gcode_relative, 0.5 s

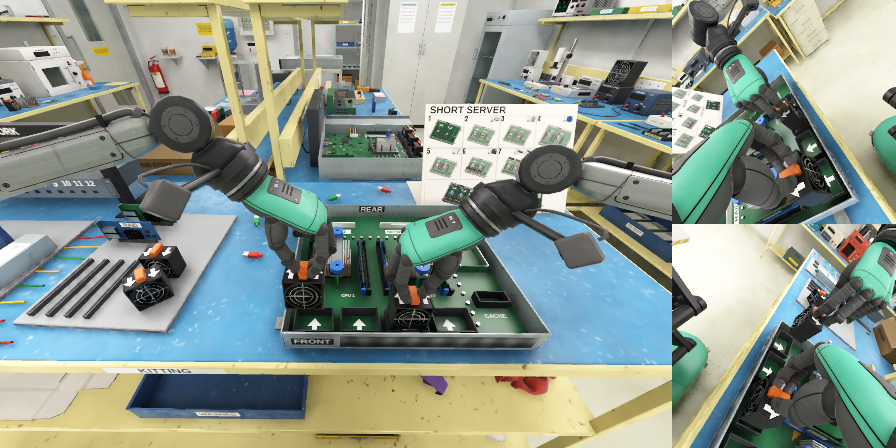R 399 -121 114, -2 1 -100, 3 100 1, 8, tips 15 38 125, 24 60 126, 6 61 125, -10 43 56, -22 42 51. L 410 47 160, 0 0 -100, -2 100 0, 8, tips 14 -35 124, 24 -58 125, 5 -58 125, -10 -42 56, -22 -41 51. Base. Camera 159 -1 432, 79 0 -61, 0 -100 0

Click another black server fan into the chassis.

T1 G91 G1 X0.0 Y0.0 Z0.0 A0.0 B0.0 C0.0 S0.0
T2 G91 G1 X-5.7 Y-8.6 Z-35.8 A0.2 B-0.1 C-0.9 S0.6
